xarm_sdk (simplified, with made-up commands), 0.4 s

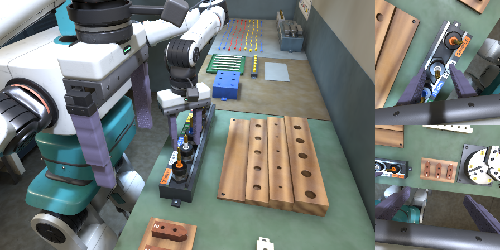R 307 -256 328, 0 0 -100, 0 -100 0, 128. L 318 29 116, 1 0 -100, -79 -61 0, 56. Base. Camera 479 -535 581, -22 79 -57, 97 25 -2
right.set_servo_cartesian([306.6, -256.1, 327.6, -179.9, 0.0, 0.0])
right.set_gripper_position(850)
left.set_servo_cartesian([318.1, 29.3, 115.8, -179.9, -0.4, -52.6])
left.set_gripper_position(369)
base.move(0.0, 0.0, 0.0)

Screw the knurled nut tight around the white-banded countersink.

right.set_servo_cartesian([306.5, -256.1, 327.6, -179.9, 0.0, 0.0])
left.set_servo_cartesian([323.1, 29.2, 191.6, -179.8, 0.0, -35.8])
base.move(-0.1, 0.0, 0.0)
